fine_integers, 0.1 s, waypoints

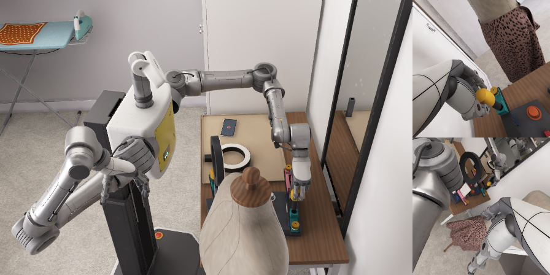R 129 -428 570, -3 -22 -97, 76 63 -17, 104, tips 9 -10 133, 25 112 135, 7 113 135, -11 113 131. L 640 -43 263, 1 -1 -100, -25 97 -1, 30, tips 15 -26 134, 26 -73 135, 6 -72 135, -11 -46 60. Base. Camera 588 -1190 1515, -19 73 -65, 98 22 -4
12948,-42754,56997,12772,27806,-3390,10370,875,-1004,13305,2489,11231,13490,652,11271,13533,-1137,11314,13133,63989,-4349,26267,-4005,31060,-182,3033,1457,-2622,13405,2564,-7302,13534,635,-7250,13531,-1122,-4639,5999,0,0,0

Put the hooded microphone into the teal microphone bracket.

12962,-42728,57004,12821,27818,-3421,10370,877,-993,13308,2491,11221,13493,654,11266,13535,-1140,11305,13136,63996,-4395,26302,-4002,31060,-182,1605,1457,-4524,12904,2466,-6303,13254,674,-6257,13154,-1119,-4613,6041,-6,3,6
